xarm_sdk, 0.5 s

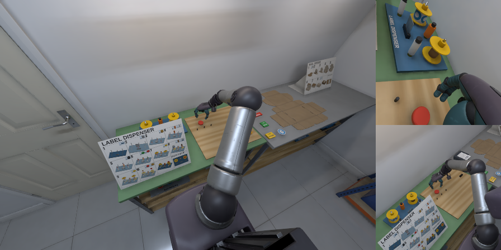R 607 -227 93, 0 0 -100, 67 74 0, 52, tips 15 13 124, 24 80 125, 7 80 125, -10 40 66, -21 39 59. Base. Camera 16 122 763, 62 -25 -75, -37 -93 0
arm.set_servo_cartesian([607.2, -227.1, 93.0, 179.7, -0.1, 137.7])
arm.set_gripper_position(458)
arm.move_thumb(14.9, 13.3, 124.0)
arm.move_index(23.9, 80.0, 125.1)
arm.move_middle(6.6, 80.1, 125.3)
arm.move_ring(-9.7, 40.1, 66.2)
arm.move_little(-21.1, 38.9, 59.5)
base.move(0.0, 0.0, 0.0)

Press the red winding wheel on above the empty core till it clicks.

arm.set_servo_cartesian([606.9, -227.9, 71.5, 179.8, -0.1, 137.8])
arm.set_gripper_position(456)
arm.move_thumb(14.9, 13.4, 124.1)
arm.move_index(23.9, 79.6, 125.0)
arm.move_middle(6.6, 80.2, 125.3)
arm.move_ring(-9.7, 40.3, 65.5)
arm.move_little(-20.9, 38.8, 59.4)
